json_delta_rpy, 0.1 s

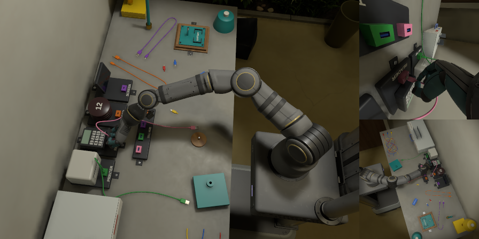R 698 0 57, 77 0 -64, 0 100 0, 0, tips 15 33 90, 16 45 91, 5 36 60. Base. Camera 438 381 1047, 2 -44 -90, -99 -12 4

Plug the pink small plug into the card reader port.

{"arm": {"position": {"x": -0.1, "y": 0.0, "z": -0.9}}}
